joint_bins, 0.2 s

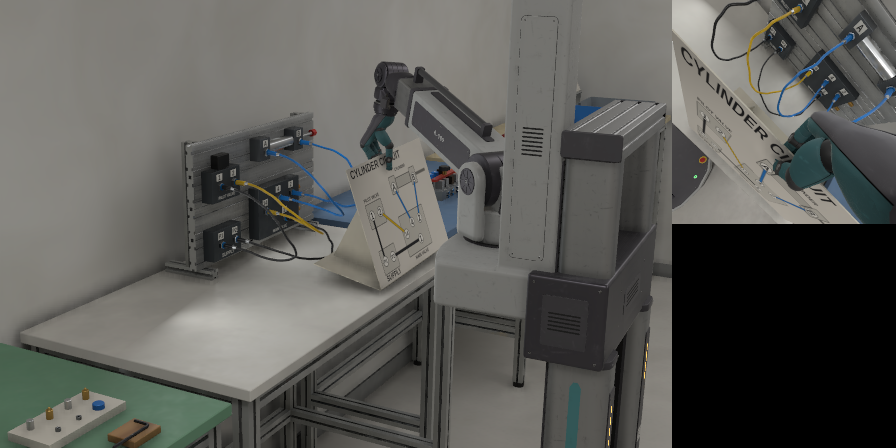R joints 38 106 60 6 -99 -44, 459 -307 269, -46 -6 -88, 88 10 -47, 0, tips 15 42 122, 20 54 121, 5 53 122, -13 50 119, -27 63 107. Torso joints 697. Base. Camera -571 1953 809, 44 -85 -27, -89 -46 0

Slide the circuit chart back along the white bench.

128 128 128 128 128 128 0 128 128 128 128 128 128 128 128 128 128 128 128 128 128 128 128 128 128 128
